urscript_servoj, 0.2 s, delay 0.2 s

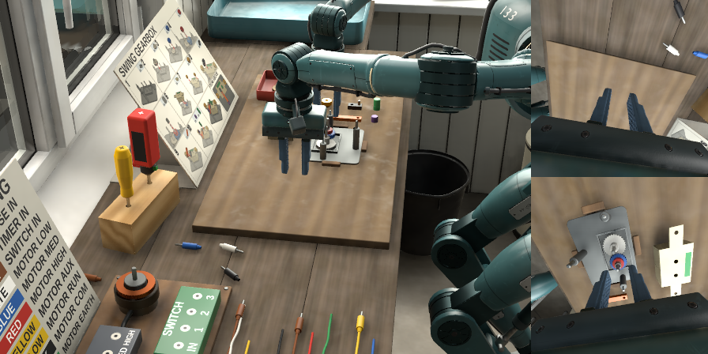R joints 91 15 -93 86 91 -87 -19, 471 -12 96, 0 0 -100, 100 -1 0, 30. L joints 118 50 -124 92 -72 79 124, 493 304 142, -1 0 -100, 100 -1 -1, 27. Torso joints 291. Base. Camera 288 1635 973, 16 -83 -54, -98 -18 -2
servoj([1.5815, 0.2610, -1.6246, 1.5018, 1.5853, -1.5178, -0.3246]) # right
rq_move(186) # right
servoj([2.0572, 0.8759, -2.1610, 1.6058, -1.2645, 1.3729, 2.1676]) # left
rq_move(193) # left
set_torso([0.291])
set_base([0.000, 0.000, 0.0000])

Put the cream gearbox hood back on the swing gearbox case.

servoj([1.5963, 0.2197, -1.6378, 1.2599, 1.6138, -1.5167, -0.5257]) # right
rq_move(73) # right
servoj([2.0616, 0.8757, -2.1592, 1.6047, -1.2616, 1.3786, 2.1666]) # left
set_torso([0.289])
